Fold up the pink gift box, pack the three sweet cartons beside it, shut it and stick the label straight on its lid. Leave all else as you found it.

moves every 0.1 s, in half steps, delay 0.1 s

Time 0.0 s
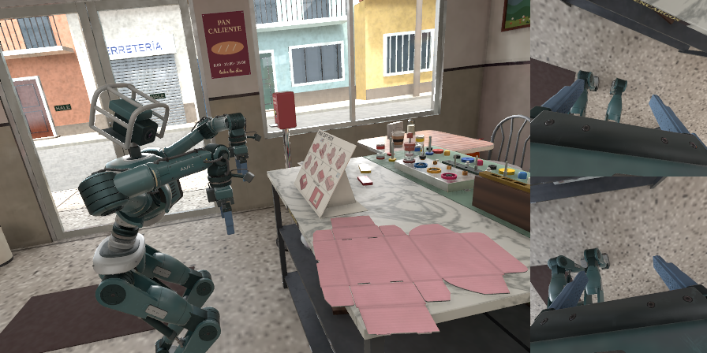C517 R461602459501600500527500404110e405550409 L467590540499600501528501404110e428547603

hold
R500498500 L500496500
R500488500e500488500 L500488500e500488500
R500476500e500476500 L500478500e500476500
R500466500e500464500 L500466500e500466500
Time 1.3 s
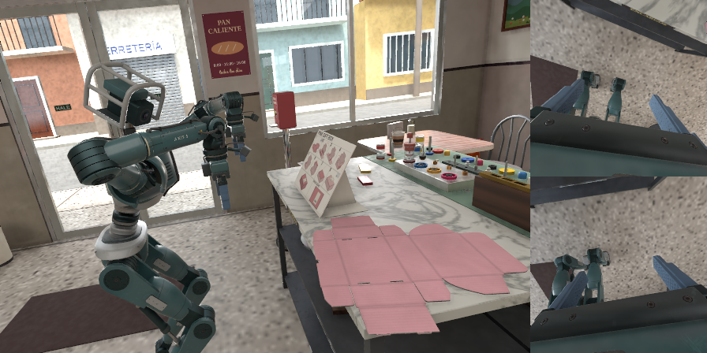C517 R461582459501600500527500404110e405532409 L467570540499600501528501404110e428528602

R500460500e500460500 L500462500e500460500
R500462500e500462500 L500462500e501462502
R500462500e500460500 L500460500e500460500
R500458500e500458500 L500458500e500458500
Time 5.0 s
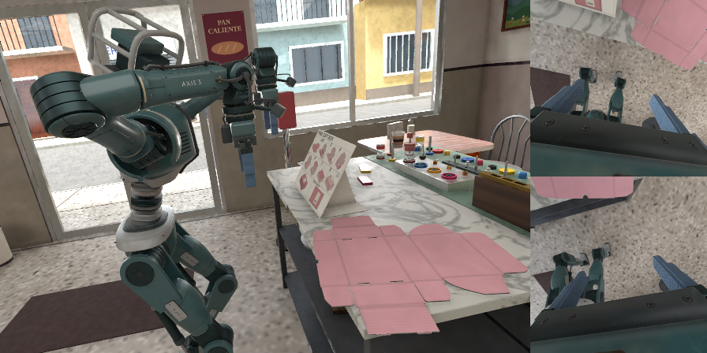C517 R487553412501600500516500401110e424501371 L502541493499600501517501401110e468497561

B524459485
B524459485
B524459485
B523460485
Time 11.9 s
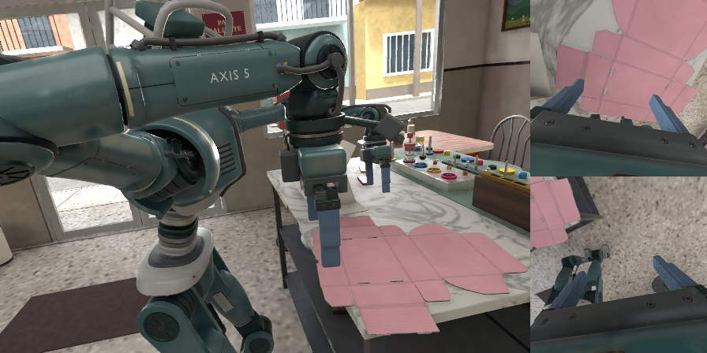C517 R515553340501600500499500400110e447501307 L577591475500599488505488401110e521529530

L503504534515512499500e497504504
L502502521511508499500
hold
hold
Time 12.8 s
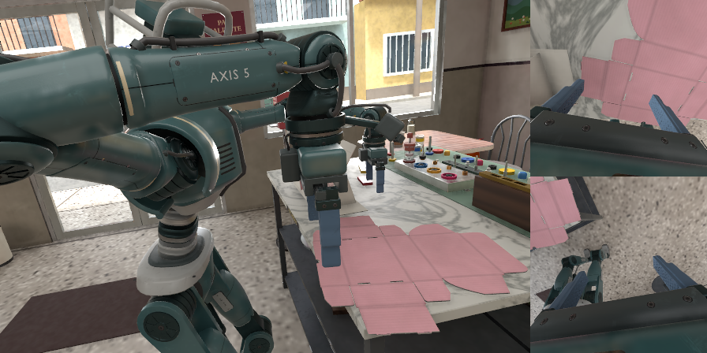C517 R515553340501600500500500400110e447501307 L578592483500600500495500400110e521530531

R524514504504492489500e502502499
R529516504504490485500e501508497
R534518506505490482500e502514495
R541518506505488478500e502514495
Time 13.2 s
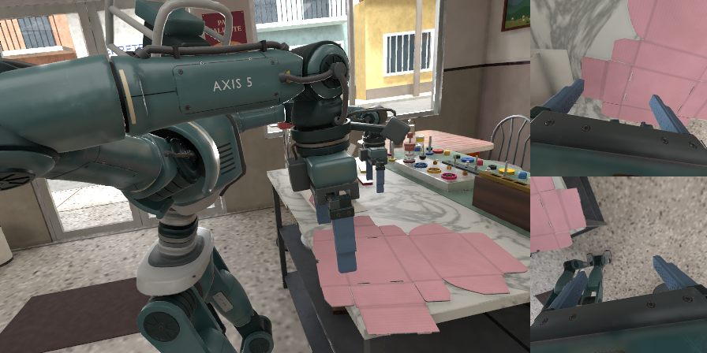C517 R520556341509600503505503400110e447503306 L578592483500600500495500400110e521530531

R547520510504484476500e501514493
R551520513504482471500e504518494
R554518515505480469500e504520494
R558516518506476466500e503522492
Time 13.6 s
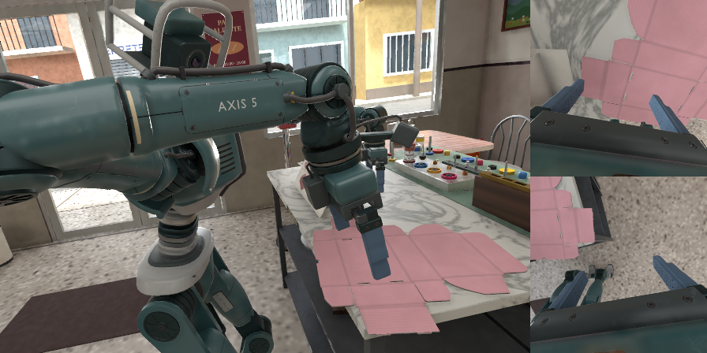C517 R530560343525596508516504401110e448506305 L578592483500600500495500400110e521530531

R559514524504474462500e504520494
R562510530502472459500e505524493
R560506535503468456500e505528493
R558498541501466453500e505532491
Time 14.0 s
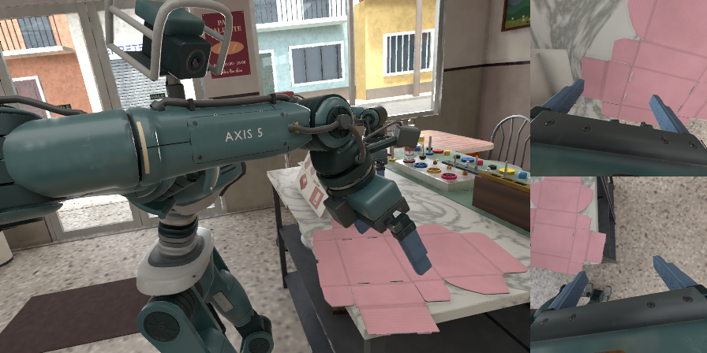C517 R542563348548586518535499406110e449511303 L578592483500600500495500400110e521530531

R560490544498464447500e506534490
R562476545494460438500e513534494
R565462546487458428500e517544494
R564446544479458421500e518554491
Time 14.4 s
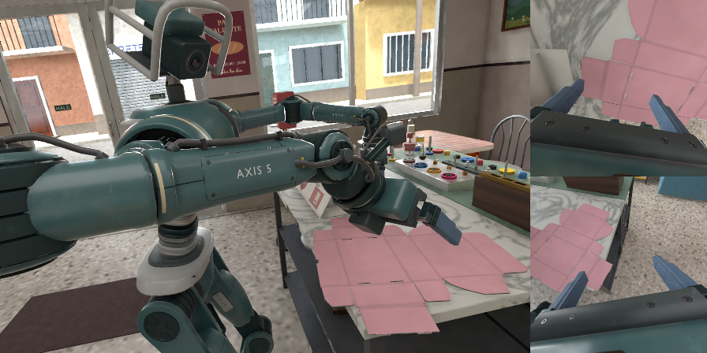C517 R555561357570563533556480419110e451518301 L578592483500600500495500400110e521530531

R559436542470458417500e528560493
R552432541463462416500
R540434549458464416500
R527438563456464415500
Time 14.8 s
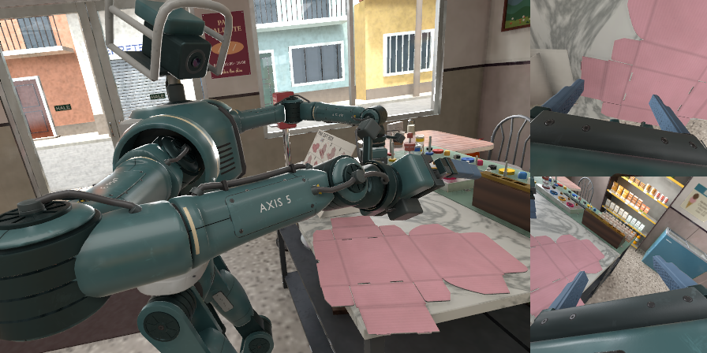C517 R567548367584525548551433446110e457530300 L578592483500600500495500400110e521530531

R511442577453464414500
R497450589452464412500
R482460598449462411500
R466478608449460409500
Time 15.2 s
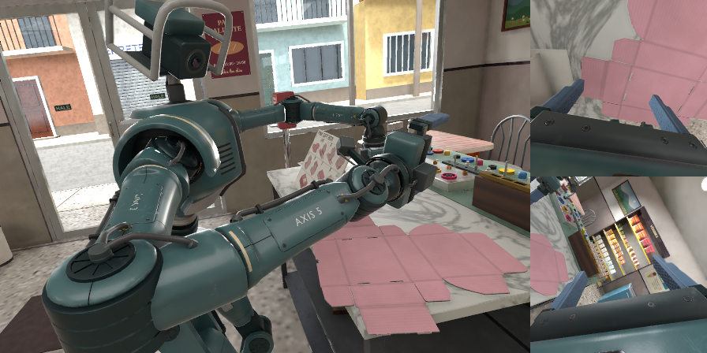C517 R569536383573493568505402483110e467541302 L578592483500600500495500400110e521530531

R453492612449458409500
R442510613450458409500
R435526608450456409500
R430544602451454410500
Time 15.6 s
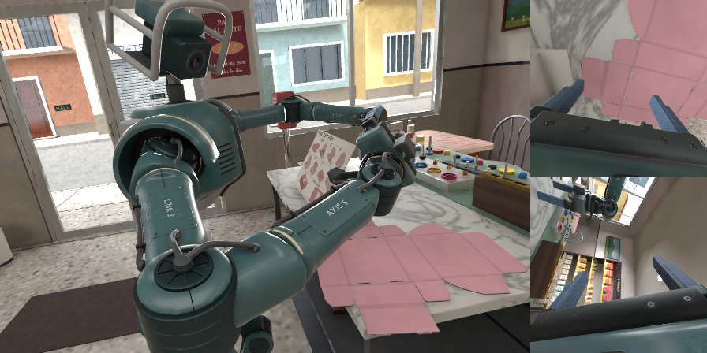C517 R559534406539483590442419510110e481546307 L578592483500600500495500400110e521530531

R429560591450450413500
R432576578451448415500e564490535
R439588561452448417500e564482540
R448594544452446421500e560478540
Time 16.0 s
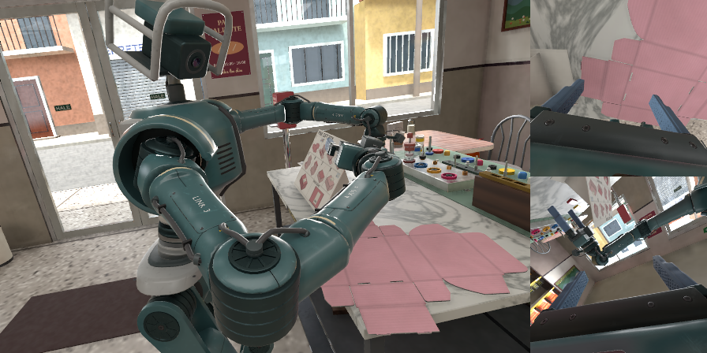C517 R544547426498505600403475500110e495547314 L578592483500600500495500400110e521530531

R460598527453446427500e556476541
R474598511455446431500e552472541
R487594495455446435500e547472541
R498586483455448440500
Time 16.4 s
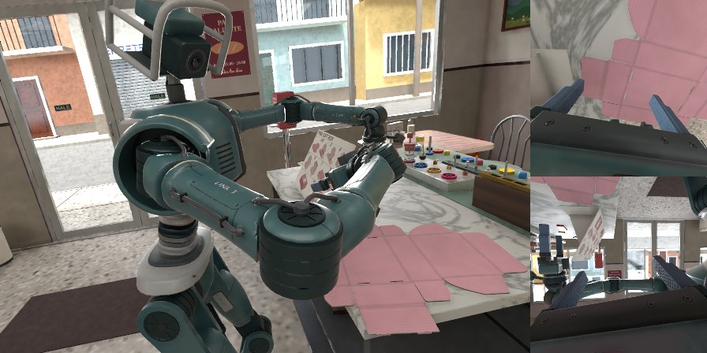C517 R535567432474545585411522461110e507543323 L578592483500600500495500400110e521530531

R511578472455452444500
R521566465456454451500
R528554462456456457500
R533544459458460460500
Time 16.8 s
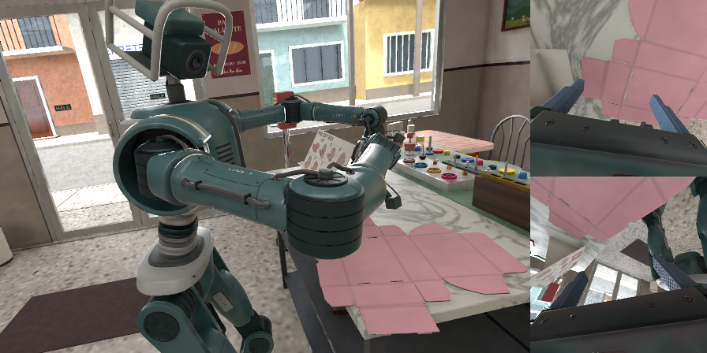C517 R537584427473579554445534423110e515537331 L578592483500600500495500400110e521530531

R538534459463464465500
R537522462465470470500
R536514464467474474500
R533508468471478478500
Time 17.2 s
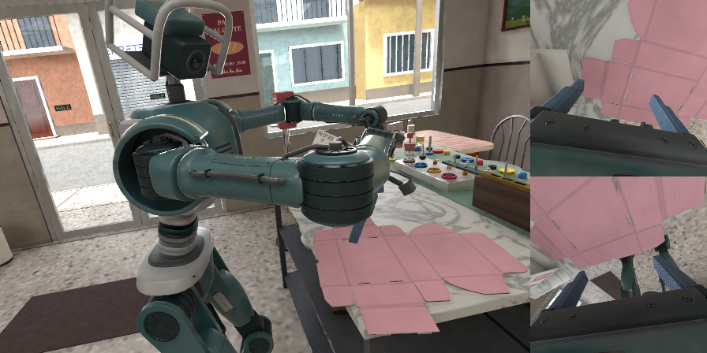C517 R545591418485596524476520405110e519532337 L578592483500600500495500400110e521530531

R529504472476482483500
R524500477481486485500
R517500485486488489500
R511500490490492494500
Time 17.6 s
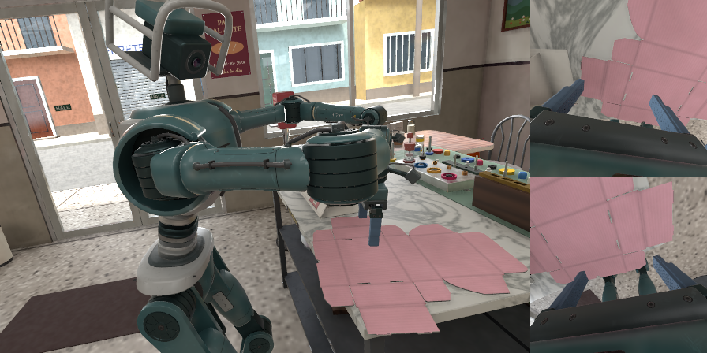C517 R552592412497600505492504400110e521528341 L578592483500600500495500400110e521530531

R506500495
hold
hold
hold
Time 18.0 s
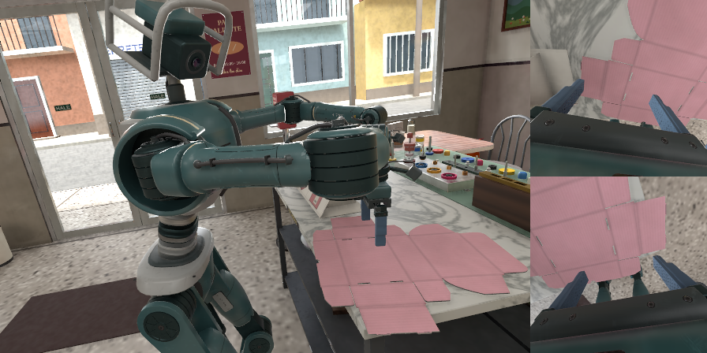C517 R553592411500600500496500400110e522527342 L578592483500600500495500400110e521530531

R513534522500502500460 L522540522498500496460
R528568542500502500460 L545580542499500494460
R534586555500500500460 L556602555499498494460
R532578551500500500467 L552592550499500494460
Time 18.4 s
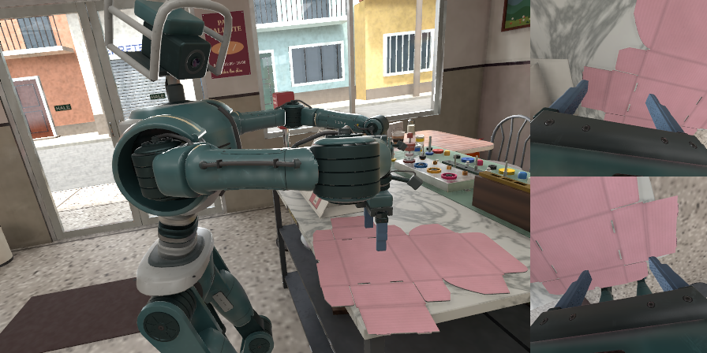C517 R557601416500600500495500400092e524531347 L584602488502600500495500400093e521534530

R520550531 L531556531500500496460
L512520512500500496460
L502500499501500497460
L499498498500500500460
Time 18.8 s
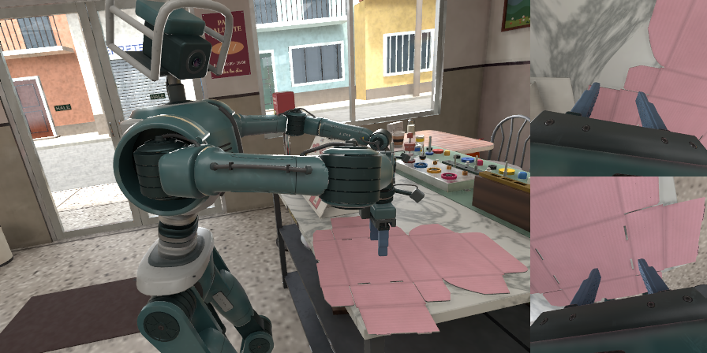C517 R560610422499600500495500400064e527537356 L589612494505600499496500400057e522540528

L502498499500500500460
L502500499500500500460
L500500500500500500465
hold
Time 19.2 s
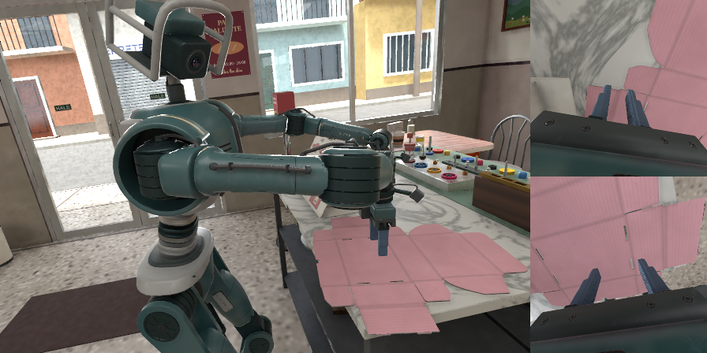C517 R560610422500600500495500400064e527537356 L589612494505600500496500400021e522540528

L500500500
hold
R500512500 L500512500
R499546503 L500550500
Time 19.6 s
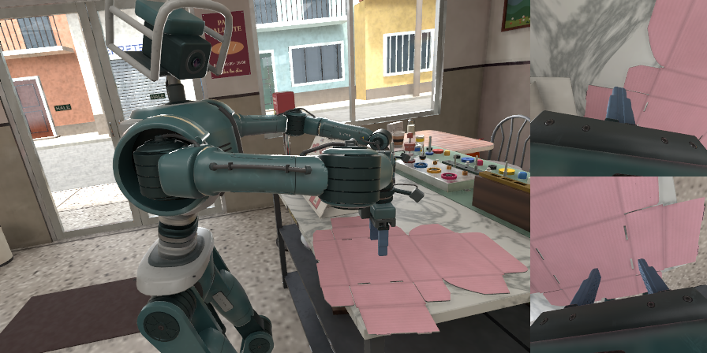C517 R560610422500600500495500400064e527537356 L589612494505600499496500400000e522540528

R499574503 L500584500
R499580503 L502584499
R500568500 L502562499
R500552500 L500546500
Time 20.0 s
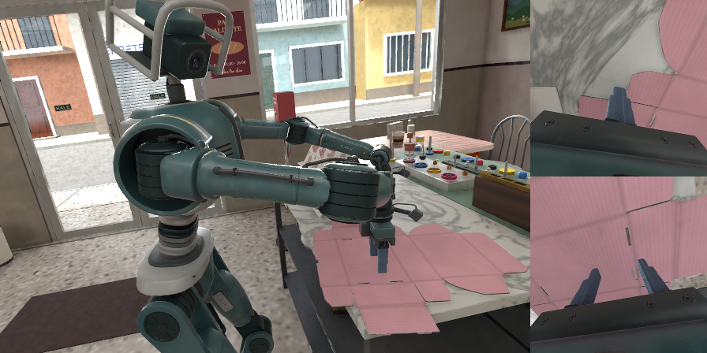C517 R560624422499600500495500400064e527543358 L590627494505600499496500400000e522547524

R500540500 L498536501
R500534500 L500520500
R500528500
R503516501
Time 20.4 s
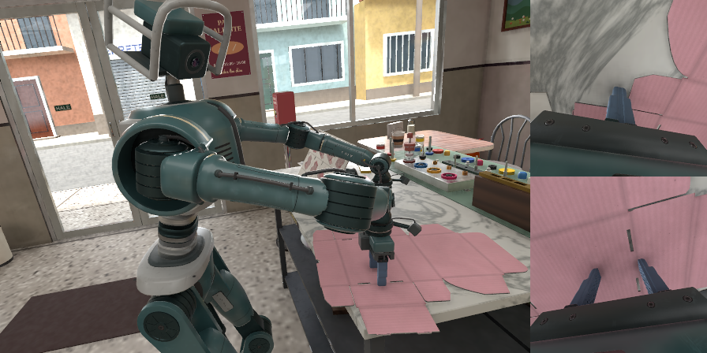C517 R559632422500600500495500400064e527549360 L589632494505600500496500400000e522551522

R500516500500500500500
hold
hold
R500518500 L501506488
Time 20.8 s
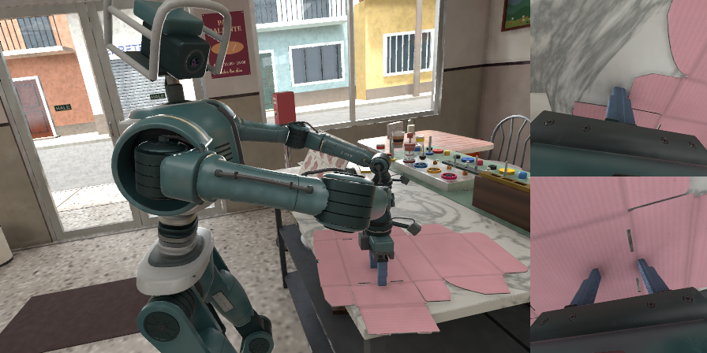C517 R560632422500600499495499400064e527549361 L589632494505600500496500400000e522551522

L503502479
R499520503 L502502477
R498520501 L503500487
L501494493
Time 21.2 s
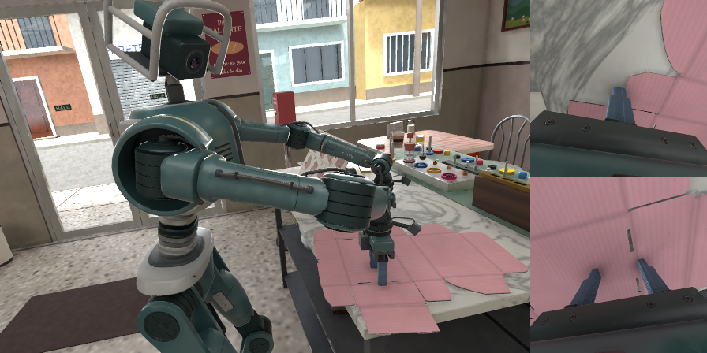C517 R560632423500600499495499400064e527549361 L590632492505600500496500400000e523551520

L501486493
L502478490
L500472487
L500466482
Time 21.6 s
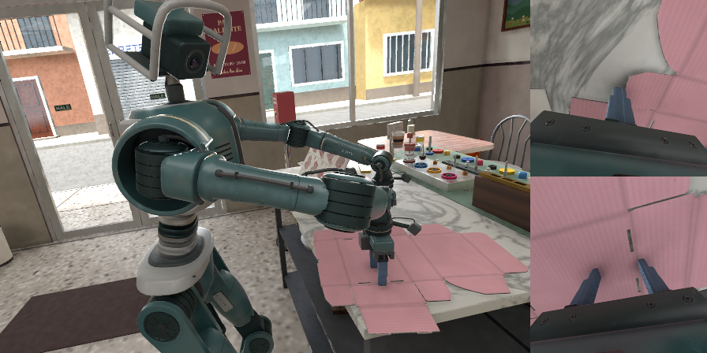C517 R560632423500600499495499400064e527549361 L590629491505600500496501400000e523550521

L500462478
L499462471
R498520501503500501500 L497466463498502501500
L498474450
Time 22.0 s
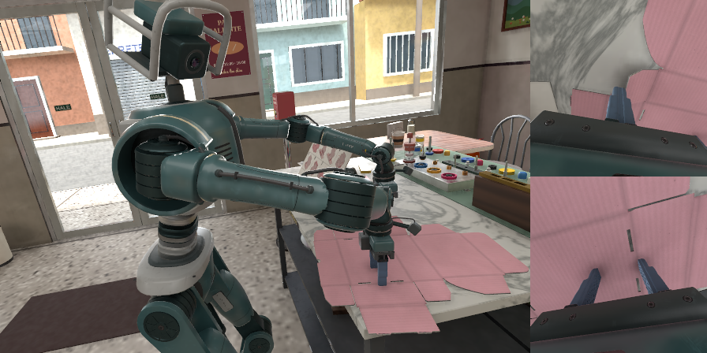C517 R560632423500600499494499400064e527549361 L590621488506600500496501400000e524546522

L496486437
L494502425
L498510428
L499522434
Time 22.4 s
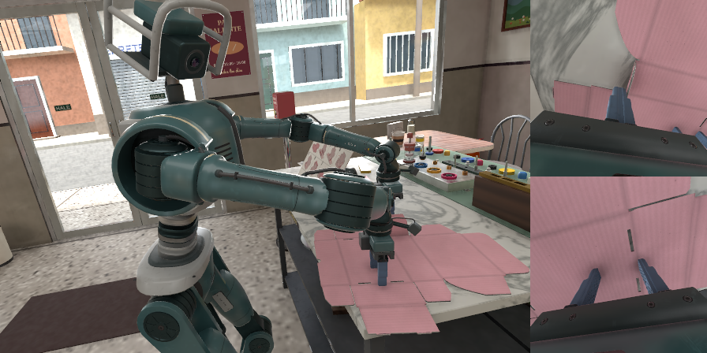C517 R560632423500600499494499400064e527549361 L589618475505600500495500400000e526544517

L498534443
L499548458
L501554470
L502550486
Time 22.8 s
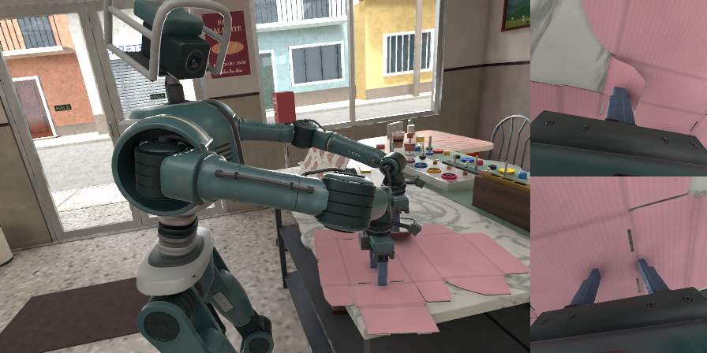C517 R560632423500600499494499400064e527549361 L588626464505600500495500400000e528548508

L502542495
L503526501
L500516504
L494488523
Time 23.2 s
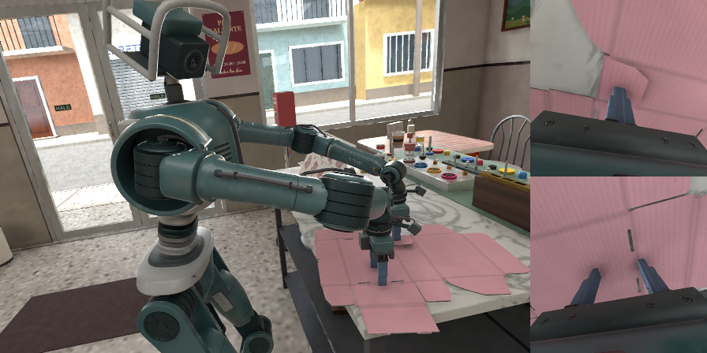C517 R560632423501600499494499400064e527549361 L588630463506600499495500400000e527552504

L482458545
L461450562501500502500e485456592
L441466565
L425490561500500504500
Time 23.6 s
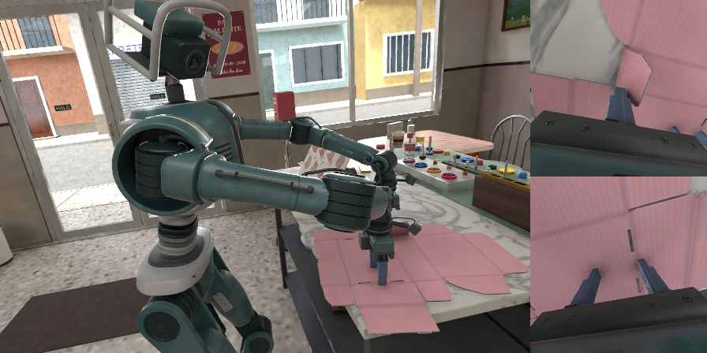C517 R560632423500600499494499400064e527549361 L582623472505600500495500400000e526546516

L418502556
L416508551500500504500
L414512547
L413514545500500504500
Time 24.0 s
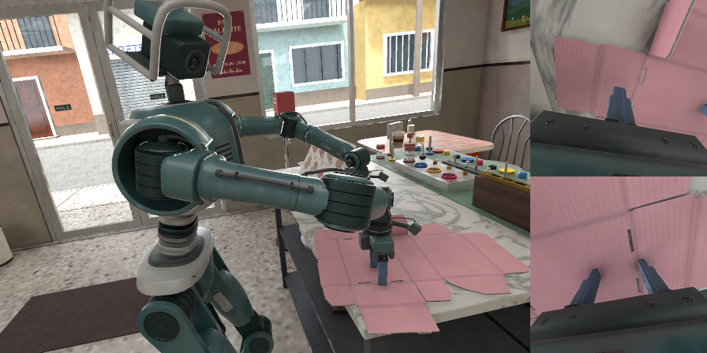C517 R560632423500600499494499400064e527549361 L564623484503600500495500400000e517543535

L412514543
L415514544502500504500
L418516543502500504500
L438522533
